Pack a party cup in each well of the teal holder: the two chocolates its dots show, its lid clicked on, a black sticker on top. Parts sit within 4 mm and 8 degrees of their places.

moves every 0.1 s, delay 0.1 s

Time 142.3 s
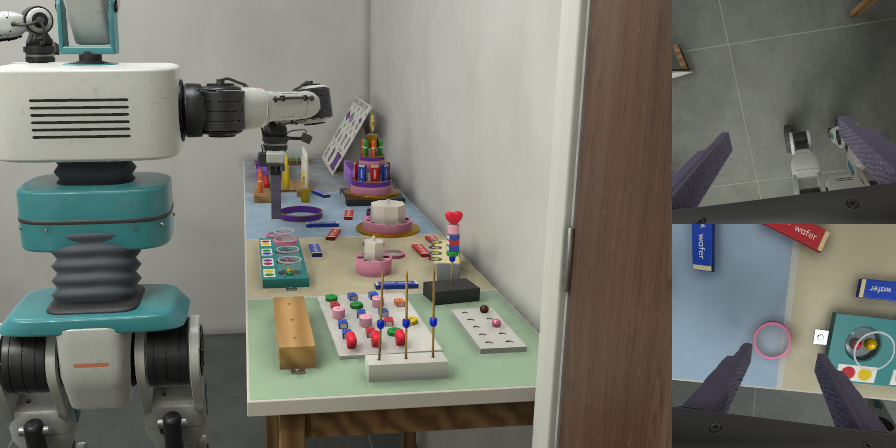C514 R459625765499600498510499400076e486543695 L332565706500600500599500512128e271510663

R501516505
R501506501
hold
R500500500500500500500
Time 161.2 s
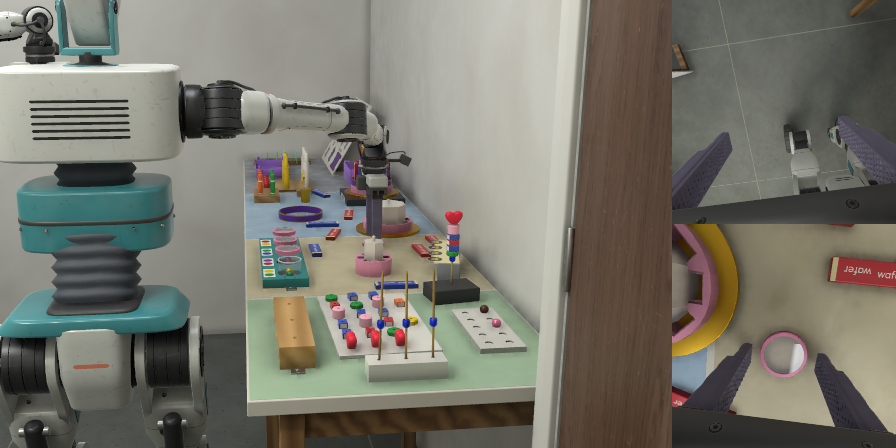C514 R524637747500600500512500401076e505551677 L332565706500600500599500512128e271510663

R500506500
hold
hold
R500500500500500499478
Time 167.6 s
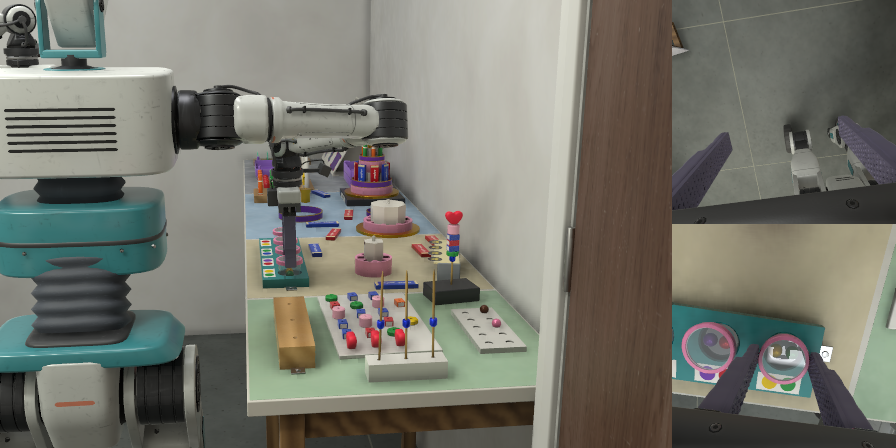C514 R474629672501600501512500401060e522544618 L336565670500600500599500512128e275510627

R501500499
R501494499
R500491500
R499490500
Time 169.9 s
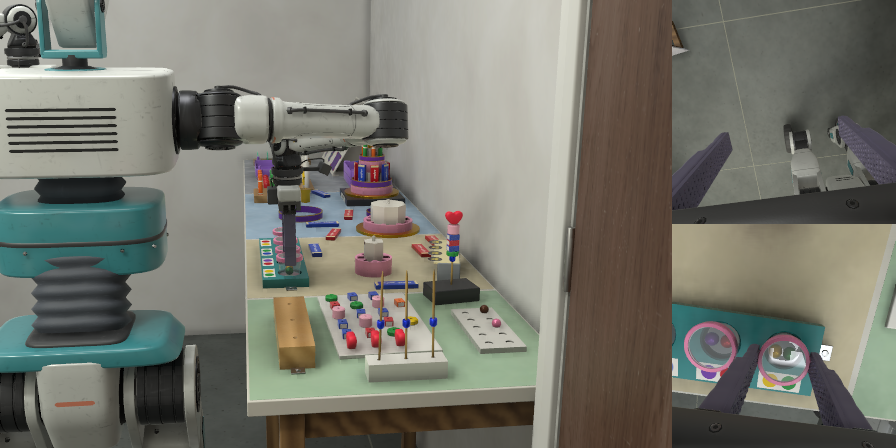C514 R474628672501600500512500401059e522544618 L336565670500600500599500512128e275510627

hold
hold
hold
hold
R500491500
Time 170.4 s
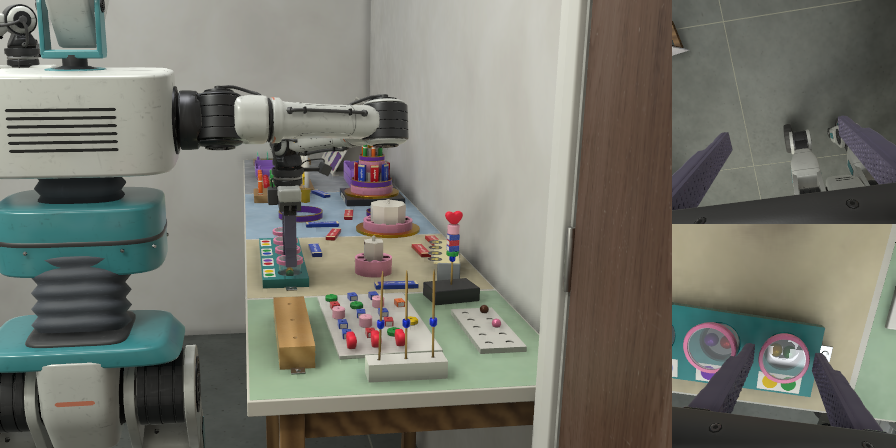C514 R474628672501600500512500401070e522544617 L336565670500600500599500512128e275510627

R500481500500501500476
R502471502501502500500
R506465503502504500460
R513468508504509500460
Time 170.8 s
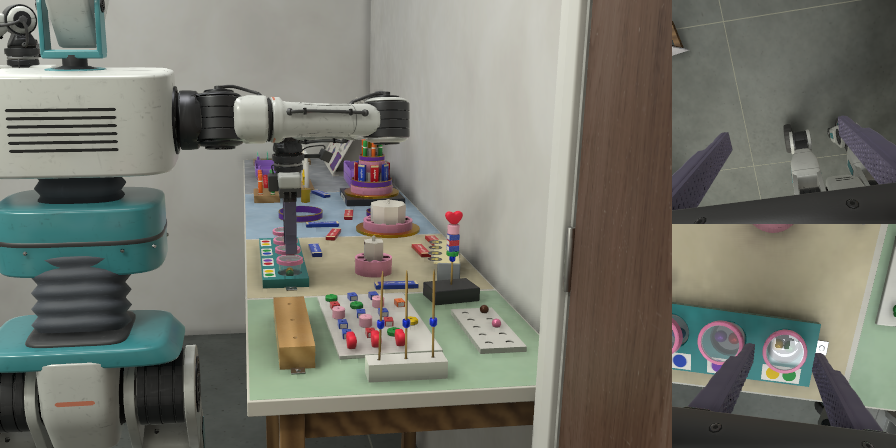C514 R475619673501600502510502401070e523543616 L336565670500600500599500512128e275510627

R520476511506514500460
R523487513508517500475
R524496514509517500500
R524500514508517499500
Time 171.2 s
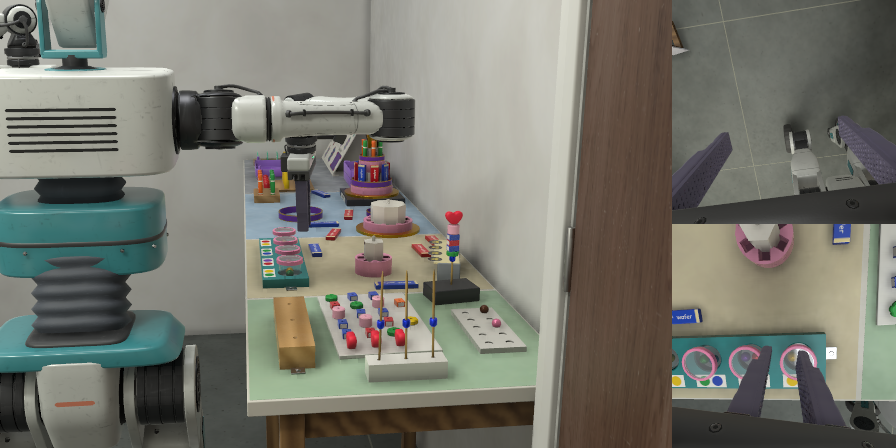C514 R483610677502599511489511401030e525540609 L336565670500600500599500512128e275510627

R524500513508517498500
R524499513508516497500
R524499512508516497500
R525500513508517496500
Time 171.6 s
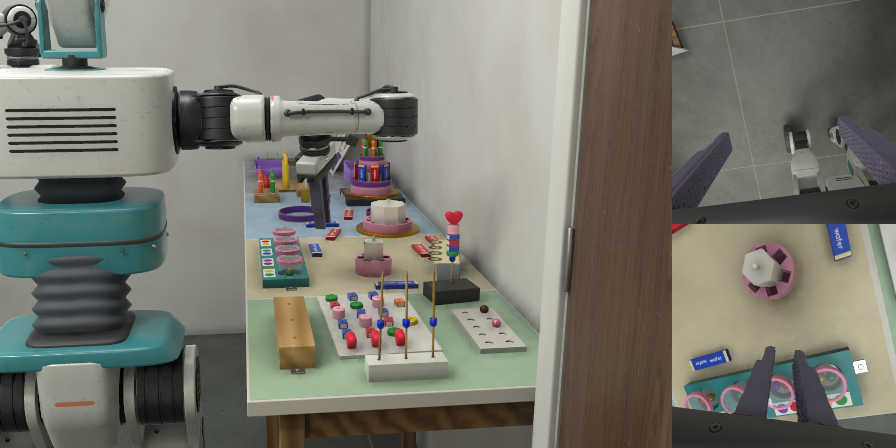C514 R494610683509597522465523409022e526540604 L336565670500600500599500512128e275510627

R526500512508517496500
R525499512507516496500
R525499512507516495500
R525499512507517494500
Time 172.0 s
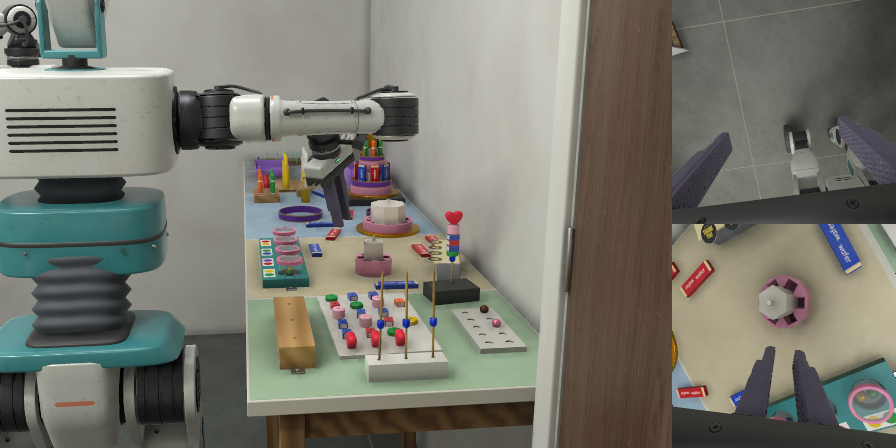C514 R506609689523593529444537426022e526540603 L336565670500600500599500512128e275510627

R526499511506517494500
R526499511506516494500
R526499510506516493500
R526499510505517493500
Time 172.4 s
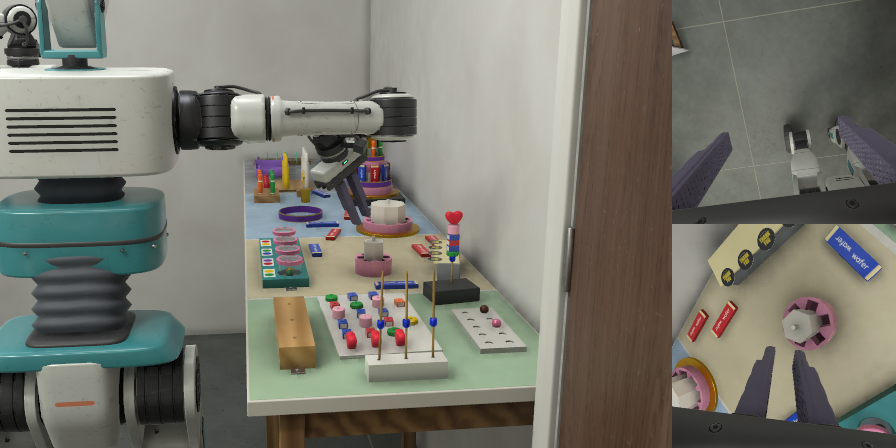C514 R516609693537588530432547444022e525540606 L336565670500600500599500512128e275510627

R526499510505517493500
R526499510504517492500
R526499509503516492500
R525498509503516492500e494503522
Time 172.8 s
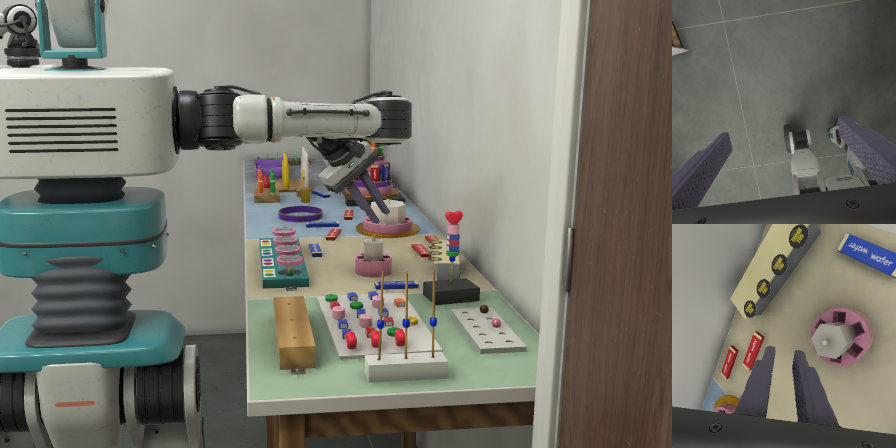C514 R527609698553581524426558466022e524542613 L336565670500600500599500512128e275510627

R525498508503517492500e492502524
R525497508503517491500
R525499508502516491500
R525500508501516491500
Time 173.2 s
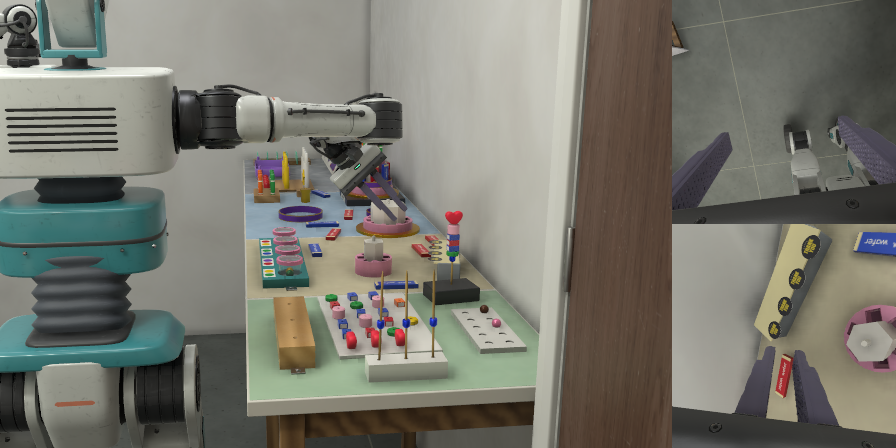C514 R539608701567573511428568487022e520544623 L336565670500600500599500512128e275510627

R524502507501516492500
R523512507501516492500
R521524506500514492500
R513529504500509495500
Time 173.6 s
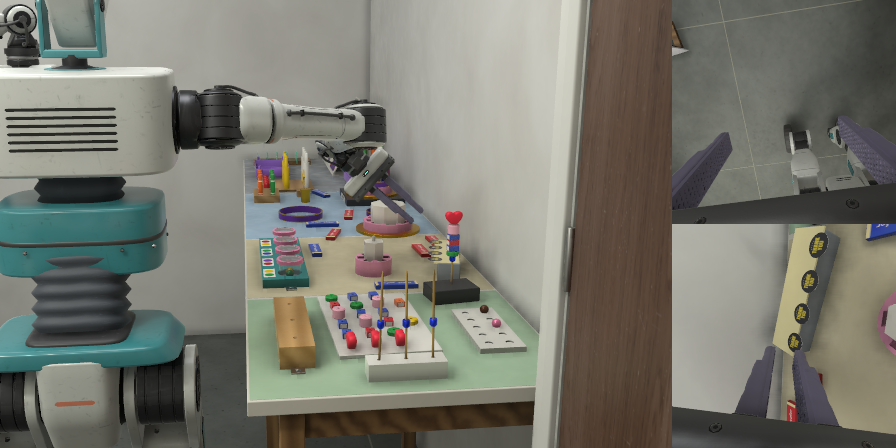C514 R549611704576565494436576505022e514548635 L336565670500600500599500512128e275510627

R505526501500504498500
R501516500
hold
R500501501500499500500
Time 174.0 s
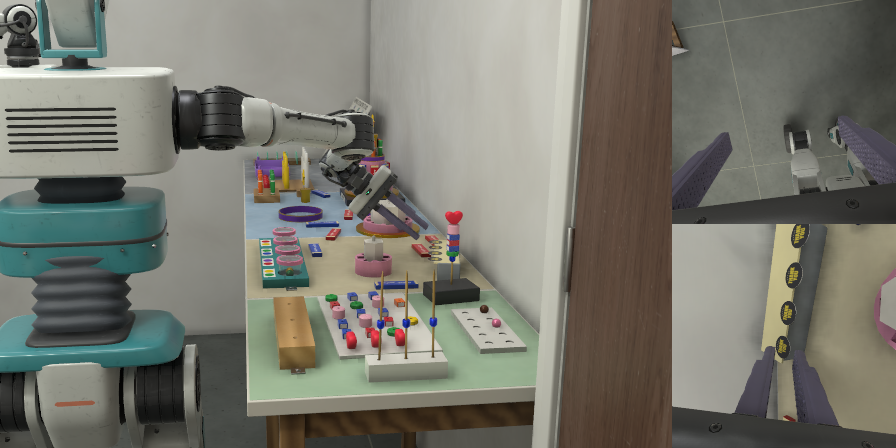C514 R552620705578562489439579508022e508554642 L336565670500600500599500512128e275510627

hold
R501500500
R505504499
R510507498
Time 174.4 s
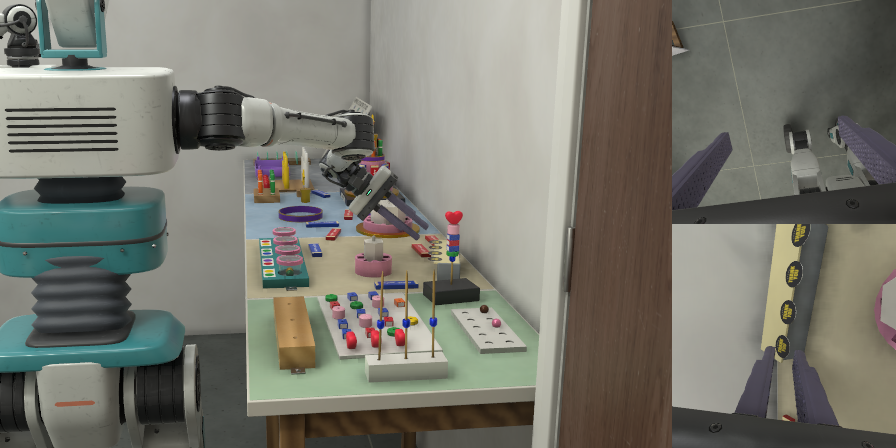C514 R552621705578562490439579508022e508554642 L336565670500600500599500512128e275510627

R512509497
R511508498501499499500
R509507498
R508506499500500500500
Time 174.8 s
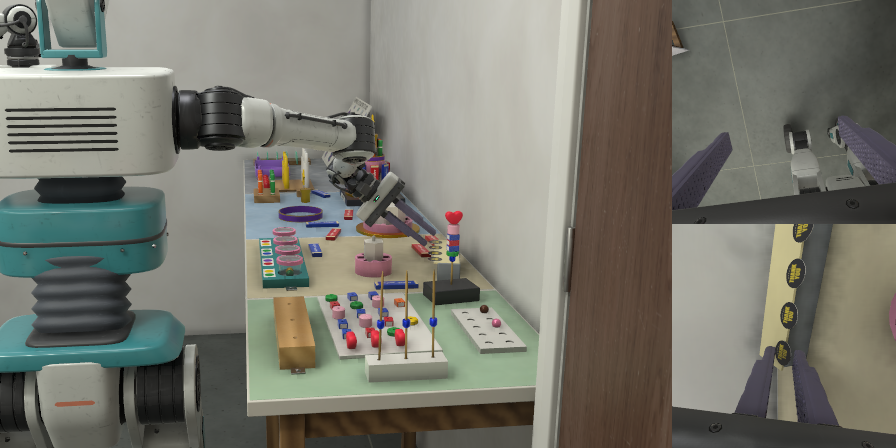C514 R557624704578561490439579508022e508555641 L336565670500600500599500512128e275510627

R506503499
R502500500
R500496500
R500493500500500500495
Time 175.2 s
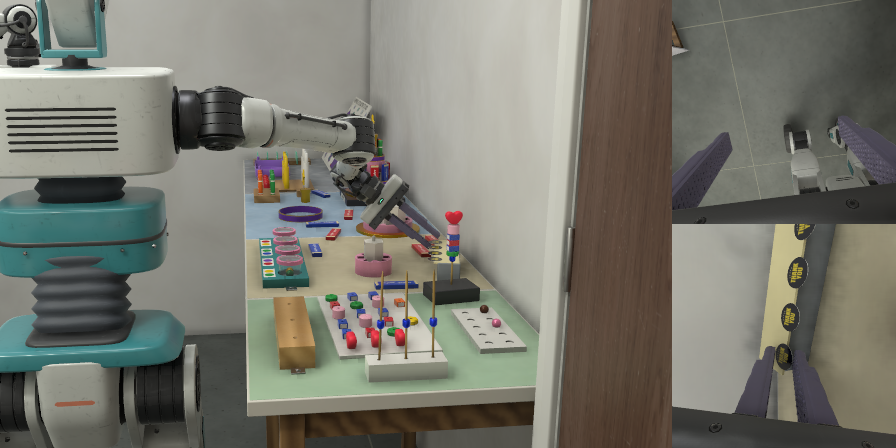C514 R559625704578561490439579508022e508555641 L336565670500600500599500512128e275510627

R501494500
R502495500
R501497500500500500495
hold
